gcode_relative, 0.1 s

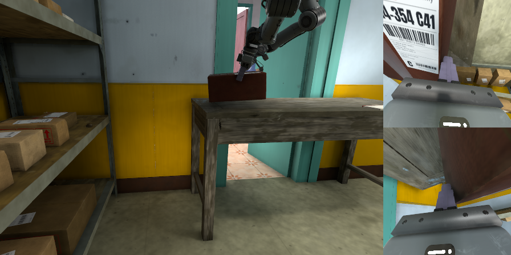R 230 -414 788, 59 23 -77, -22 97 11, 0. L 199 -170 790, 29 -15 -94, -8 98 -19, 0. Base. Camera 148 976 827, 25 -93 -26, -97 -26 2

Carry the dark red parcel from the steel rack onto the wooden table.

T1 G91 G1 X0.0 Y0.0 Z0.0 A0.0 B0.0 C0.0 S1.1
T2 G91 G1 X0.0 Y0.0 Z0.0 A0.0 B0.0 C0.0 S0.3
M100 (base) -1.7 -0.3 0.0
